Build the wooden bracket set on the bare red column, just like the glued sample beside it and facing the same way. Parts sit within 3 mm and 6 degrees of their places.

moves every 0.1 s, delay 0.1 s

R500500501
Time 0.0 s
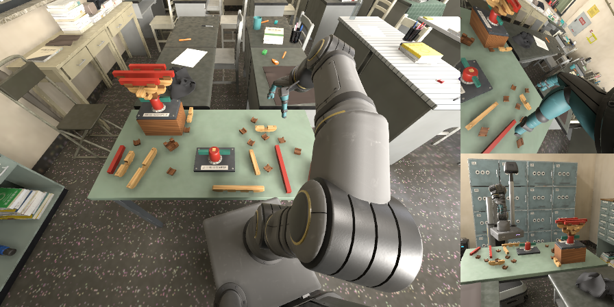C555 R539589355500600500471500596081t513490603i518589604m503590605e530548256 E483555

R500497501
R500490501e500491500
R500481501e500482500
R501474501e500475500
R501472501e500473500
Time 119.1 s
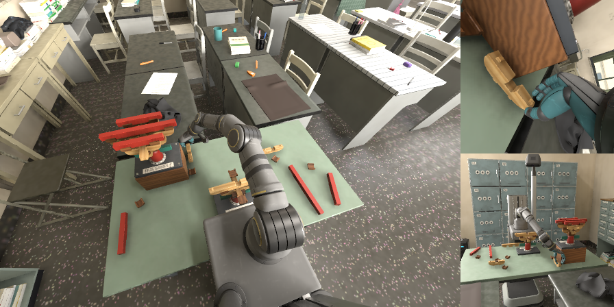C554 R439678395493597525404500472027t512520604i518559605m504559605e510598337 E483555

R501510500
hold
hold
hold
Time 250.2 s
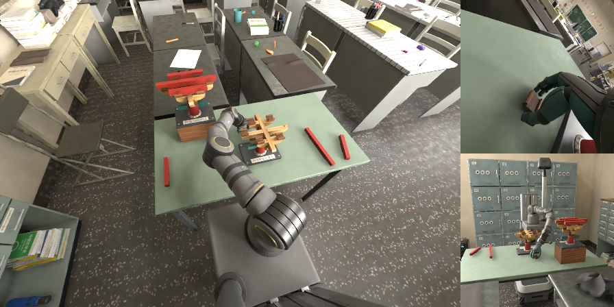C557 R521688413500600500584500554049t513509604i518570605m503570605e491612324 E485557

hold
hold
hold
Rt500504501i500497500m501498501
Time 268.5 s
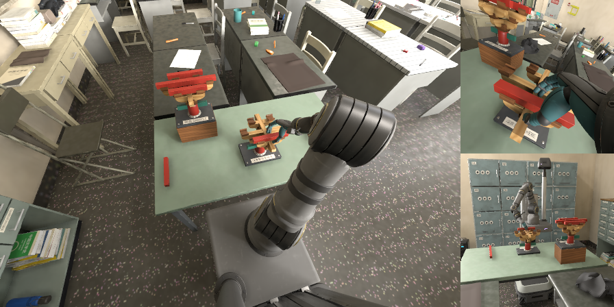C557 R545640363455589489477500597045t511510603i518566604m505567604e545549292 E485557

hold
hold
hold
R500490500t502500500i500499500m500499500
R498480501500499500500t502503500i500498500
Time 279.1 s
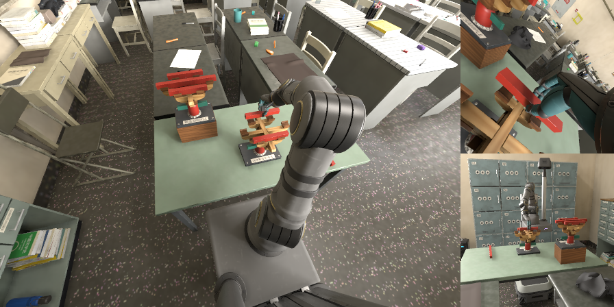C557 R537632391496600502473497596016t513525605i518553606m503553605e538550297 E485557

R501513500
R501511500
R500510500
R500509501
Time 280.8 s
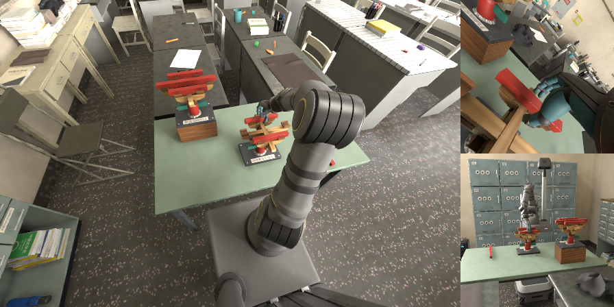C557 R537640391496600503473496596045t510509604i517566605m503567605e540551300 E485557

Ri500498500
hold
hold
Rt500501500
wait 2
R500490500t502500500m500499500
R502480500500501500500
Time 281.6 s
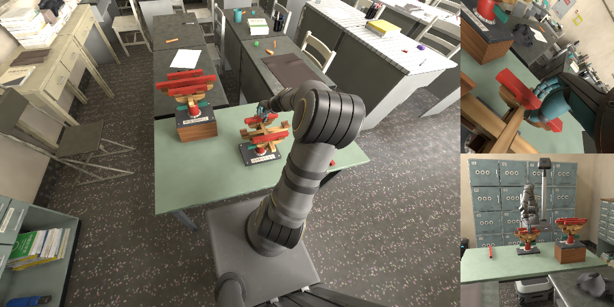C557 R537640391496600503473496596036t511516604i518564606m503565606e540551300 E485557

R508470500500506500500
R518467500500513500500
R532472499499518500500
R546481498499522499500
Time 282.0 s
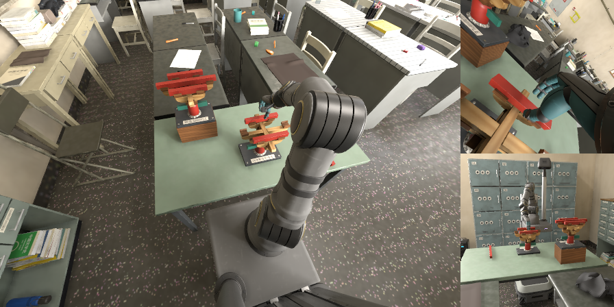C557 R539633391496600503476496597036t513516605i518564606m503564606e538549296 E485557

R555493498499523499500
R559503498499524499500
R559510497499524500500
R559515497500524499500
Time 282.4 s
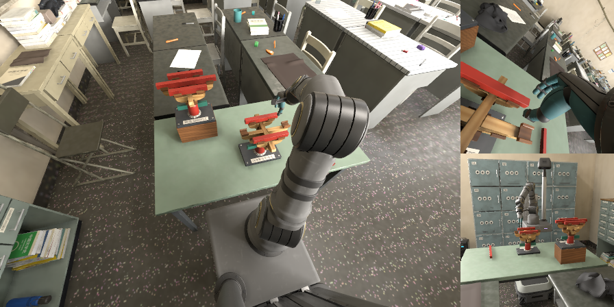C557 R556628390497600503504497600036t513515605i518564606m503564606e538549295 E485557

R557518497500524499500
R556522497500524499500
R555524497499524499500
R555526497499524499500
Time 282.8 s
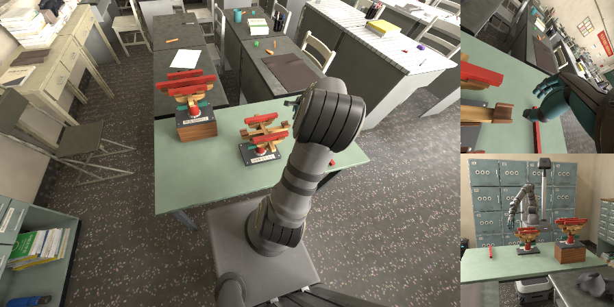C557 R575633389498600503532498595036t513515605i518564606m503564606e540551300 E485557

R553528497499524499500
R552529497499524499500
R551531497500524499500
R549533497500524500500
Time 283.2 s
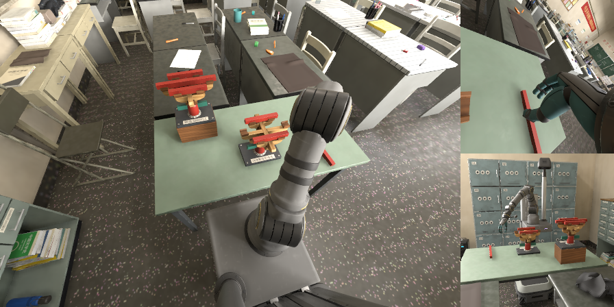C557 R594643388499600502557499582036t513515605i518564606m503564606e542557309 E485557

R548536497500524500500
R546539498499524500500
R542543498499524499500
R538545498499523499500
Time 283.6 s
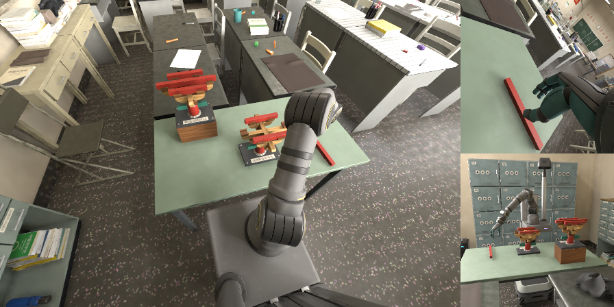C557 R610654387499600502578500563036t513515605i518564606m503564606e544567320 E485557

R530547498500522499500
R523547498500521500500
R514541499500517500500
R507532500500513500500
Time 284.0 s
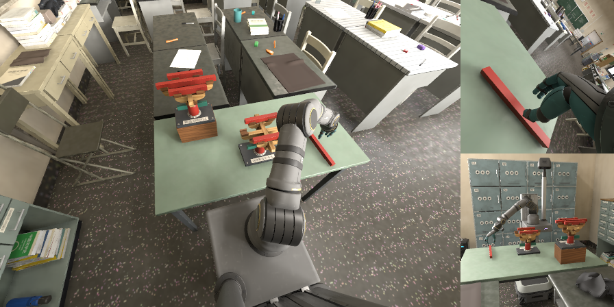C557 R622670386500600501591500541036t513515605i518564606m503564606e545584331 E485557

R502518500
hold
R500502500500501499500
hold
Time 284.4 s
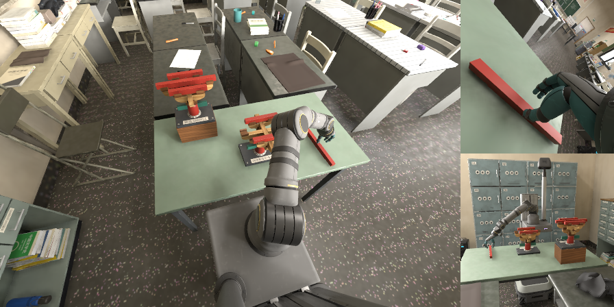C557 R624678385499600501595500530036t513515605i518564606m503564606e544593334 E485557

hold
hold
R499506500
R499512500
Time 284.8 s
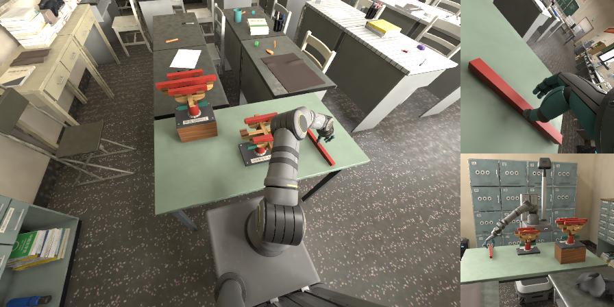C557 R624678385500600500596500530036t513515605i518564606m503564606e544593334 E485557

R499517500
R500519500
R500518499
R500515499
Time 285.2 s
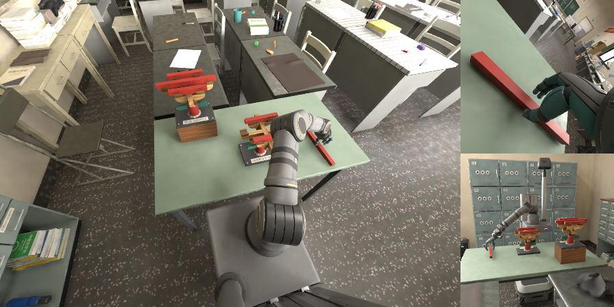C557 R624684385500600500596500530036t513515605i518564606m503564606e545596335 E485557

R500509500
hold
hold
hold
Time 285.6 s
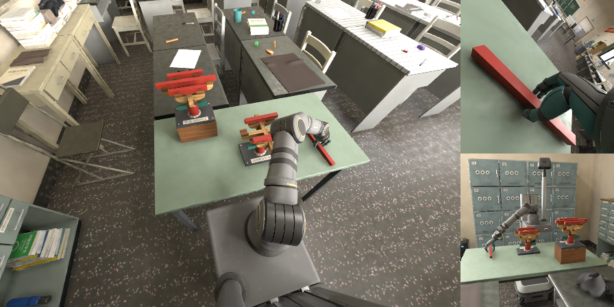C557 R624687385500600500596500530036t513515605i518564606m503564606e545599335 E485557

hold
Rt501511500i500489500m500489500
hold
hold
hold
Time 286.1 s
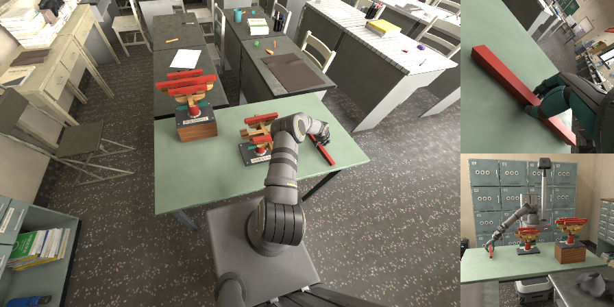C557 R624687385500600500596500530019t514524605i518555606m503555606e545599335 E485557

Rt500504500i500498499m501498499
Rt500506499i500497499m501497498
Rt500508498i500496498
Rt500509498m501496498
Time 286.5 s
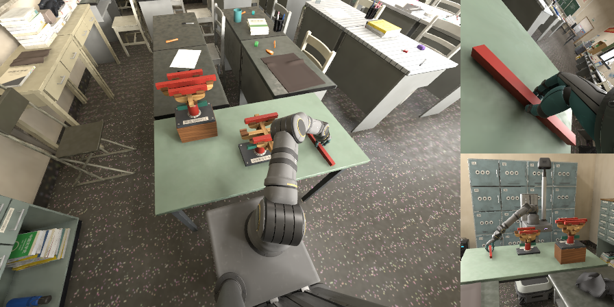C557 R624687385500600500596500530017t514524605i518554605m504554605e545599335 E485557

Rt500510497i500495499
Rt500511496m500495498
hold
hold
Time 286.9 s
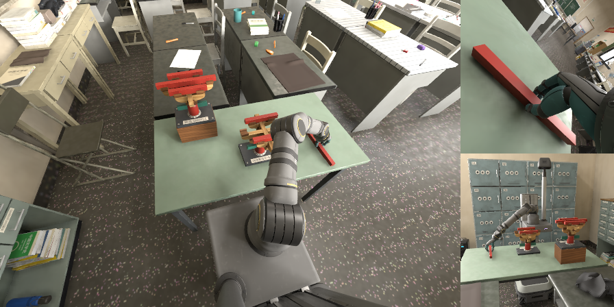C557 R624687385500600500596500530016t514526604i518554605m504554605e545599335 E485557

R500493500
R500485500
R500476500500496500500
R499470501500492500500
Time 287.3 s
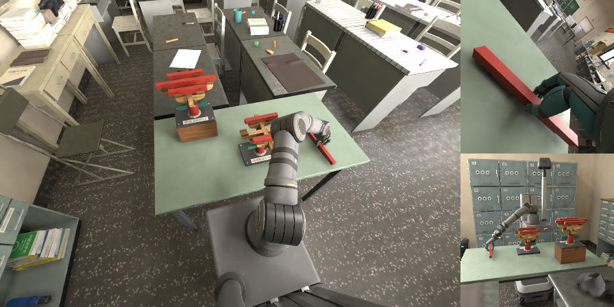C557 R624684385500600500596500530016t514526604i518554606m504554605e545598335 E485557

R498467500500489500500
R497467500500489500500
R498476500500491500500
hold
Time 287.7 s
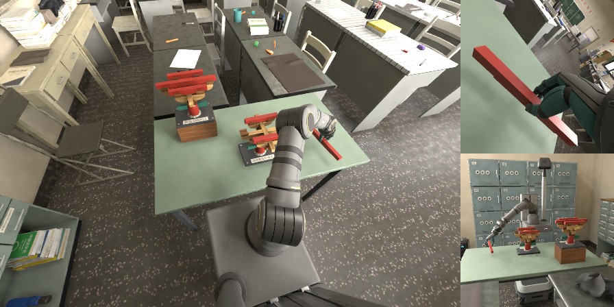C557 R623675385500600501592499539016t514526604i518554606m504554605e546588332 E485557

R500496500
hold
hold
hold
R497484500500495500500
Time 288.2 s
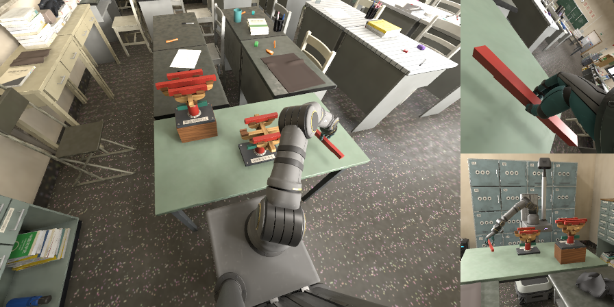C557 R623672385500600501590500543016t514526604i518554606m504554605e547585330 E485557

R493468500500489500500
R487452500501483500500
R481444500501479500500
R473442501501477500500
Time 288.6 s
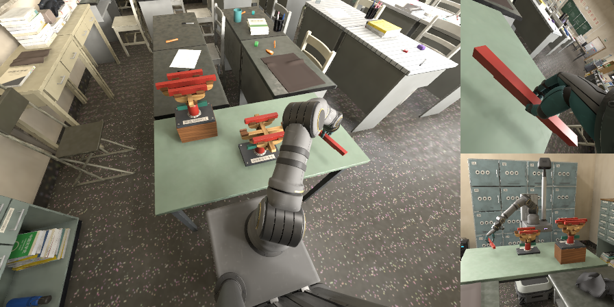C557 R621664385500600501585499552016t514526604i518554606m504554605e548577326 E485557

R467442500501476500500
R460446500501476500500
R455451500500475500500
R450457499500475500500
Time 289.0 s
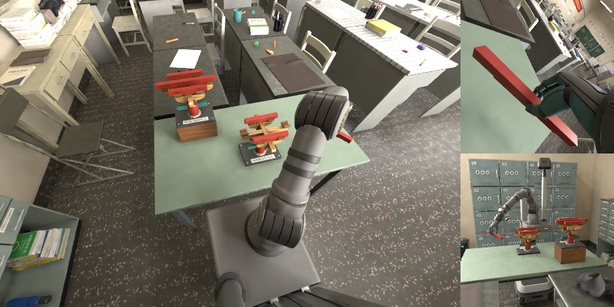C557 R611645386500600503568498573016t514526604i518554606m504554605e548562313 E485557

R446462498500475501500
R442467497501476501500
R439472497501476501500
R437478496500476501500
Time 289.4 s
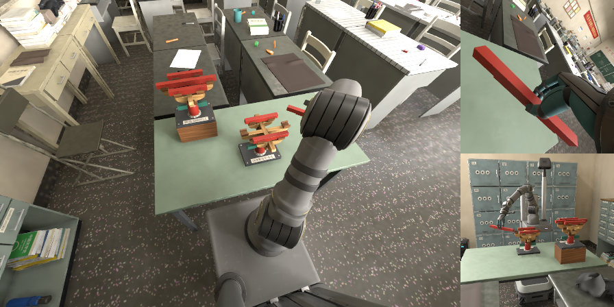C557 R594632385500600503545497589016t514526604i518554606m504554605e544552301 E485557

R436482495500475501500
R435487494500475501500
R434492493500476501500
R434498491499476501500
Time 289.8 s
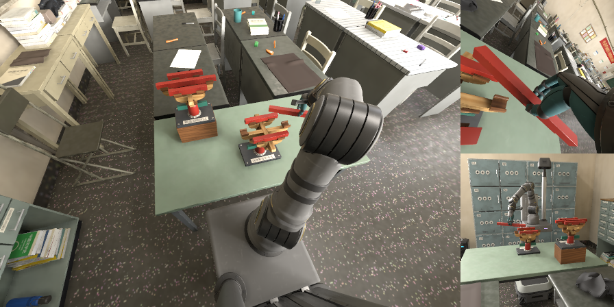C557 R572625384499600504518496598016t514526604i518554606m504554605e540548291 E485557

R436503489499476501500
R441510487499477501500
R448516486500478501500
R462521489500483501500
